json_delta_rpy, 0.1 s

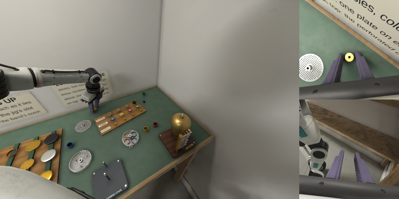R 244 -161 702, 13 88 -46, 99 -14 0, 30. L 480 542 879, -3 33 -94, 100 9 0, 35. Base. Camera 150 31 1362, 72 28 -64, 36 -93 0

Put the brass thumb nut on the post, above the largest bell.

{"left": {"grip": 0.00}}
